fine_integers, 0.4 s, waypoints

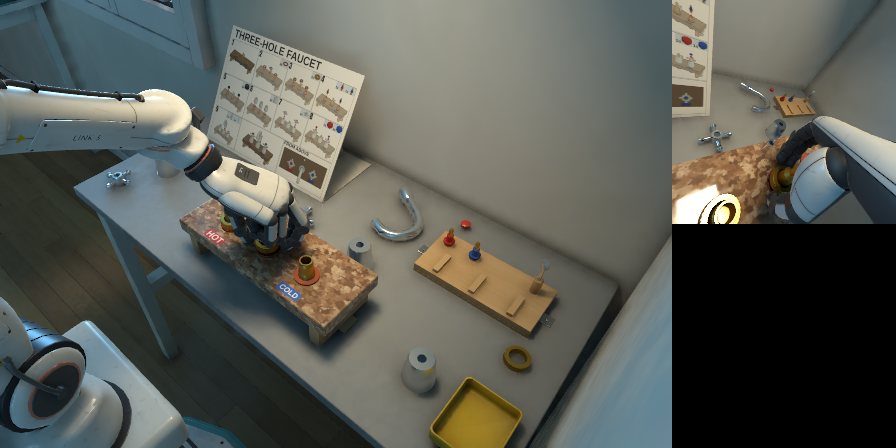R 487 5 112, 0 0 -100, 62 -79 0, 51, tips 21 30 177, 33 103 178, 9 103 178, -14 56 92, -30 56 82. Base. Camera 86 -519 777, 54 47 -70, 66 -76 -1
48660,462,11216,-29674,-10263,-16,5126,2113,3010,17659,3334,10266,17840,919,10264,17786,-1378,5602,9171,-3030,5574,8154,0,0,0

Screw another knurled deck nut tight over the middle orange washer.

48024,1499,11216,-29680,-10258,-6,5146,2125,2934,17682,3328,10256,17843,915,10301,17781,-1377,5677,9388,-2995,5565,8455,9,20,1
